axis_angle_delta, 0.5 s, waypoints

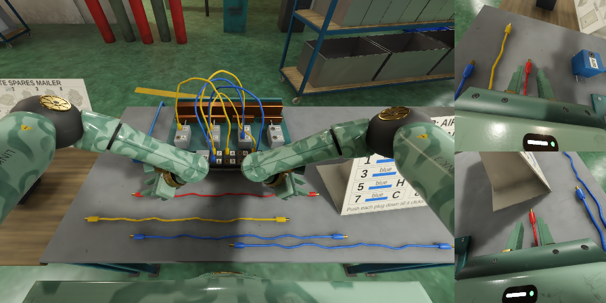R 385 -246 53, 0 -81 -58, -100 0 0, 29. L 382 260 57, 0 82 -58, 100 0 0, 29. Base. Head 0 52. Camera 124 0 573, 62 0 -78, 0 -100 0

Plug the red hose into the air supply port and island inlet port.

right position: -0.3 -3.6 -3.1; rotation: 0.04 -0.65 -0.76 0.7
left position: 0.0 3.6 -3.4; rotation: 0.05 -0.99 -0.11 0.5
base: 0.0 0.0 0.0
head: -0.1 0.0
